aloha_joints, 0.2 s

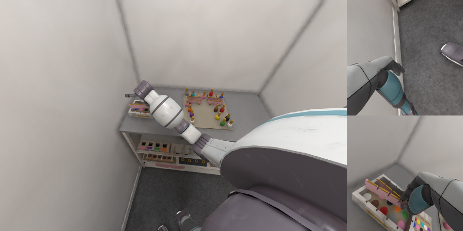R joints 35 15 -20 101 -6 -93 46, 741 -215 954, 6 -2 -100, 87 -49 6, 0, tips 21 48 153, 30 68 155, 6 68 155. L joints -10 11 -4 49 1 -23 -5, 78 366 272, -48 25 -84, -85 9 51, 119, tips 22 14 152, 30 -130 154, 6 -130 154. Torso joints 563. Base. Head -32 49. Camera 102 -41 1541, 56 -35 -75, -52 -85 0
[-0.180, 0.194, -0.065, 0.858, 0.012, -0.405, -0.094, 1.00, 0.022, 0.014, 0.152, 0.030, -0.130, 0.154, 0.006, -0.130, 0.154, 0.612, 0.269, -0.343, 1.755, -0.104, -1.617, 0.794, 0.00, 0.021, 0.048, 0.153, 0.030, 0.068, 0.155, 0.006, 0.068, 0.155, 0.563, 0.000, 0.000, 0.000, -0.550, 0.849]

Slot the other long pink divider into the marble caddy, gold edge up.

[-0.179, 0.193, -0.065, 0.858, 0.011, -0.405, -0.094, 1.00, 0.022, 0.014, 0.152, 0.030, -0.130, 0.154, 0.006, -0.130, 0.154, 0.605, 0.268, -0.336, 1.749, -0.096, -1.606, 0.796, 0.00, 0.022, 0.056, 0.150, 0.029, 0.062, 0.153, 0.006, 0.066, 0.154, 0.563, 0.000, 0.000, 0.000, -0.549, 0.848]
